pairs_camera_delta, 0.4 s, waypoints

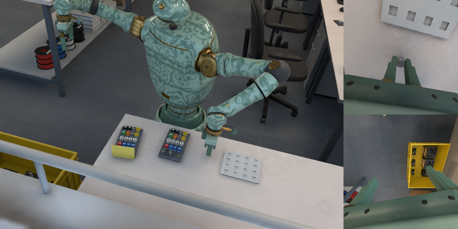R -529 -367 1647, -7 76 65, -5 64 -76, 110. L 167 163 1437, -7 75 65, -26 62 -74, 18. Base. Camera 1817, 7 -76 -65

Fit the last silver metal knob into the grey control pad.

R: position x=+0 y=+0 z=-1 rotation rx=+0.1 ry=+0.1 rz=-0.1 | L: position x=-33 y=-17 z=-24 rotation rx=-0.3 ry=+0.7 rz=+0.0 grip=-18 | base forward=+0 left=+0 turn_left=+0.0
